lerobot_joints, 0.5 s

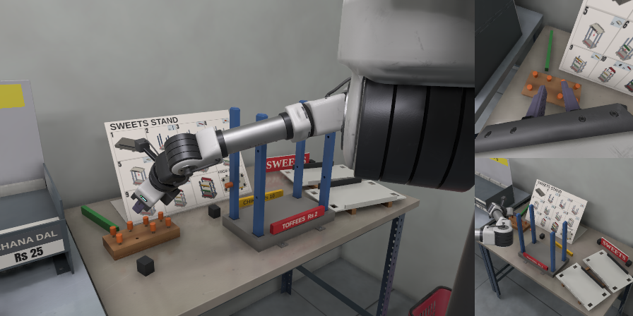R joints 57 86 -108 119 -148 54 50, 802 47 120, 71 14 -69, 45 -85 28, 30. Torso joints 664. Base. Camera 106 278 457, 77 -56 -31, -58 -81 1
{"j1.pos": 57.3, "j2.pos": 86.0, "j3.pos": -108.3, "j4.pos": 119.3, "j5.pos": -148.2, "j6.pos": 53.8, "j7.pos": 50.3, "grip.pos": 27, "t1.pos": 664.0, "forward.pos": 0.0, "left.pos": 0.0, "turn_left.pos": 0.0}

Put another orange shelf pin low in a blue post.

{"j1.pos": 58.0, "j2.pos": 77.7, "j3.pos": -107.1, "j4.pos": 114.9, "j5.pos": -145.4, "j6.pos": 40.8, "j7.pos": 50.2, "grip.pos": 27, "t1.pos": 664.0, "forward.pos": 0.1, "left.pos": -0.1, "turn_left.pos": 0.0}
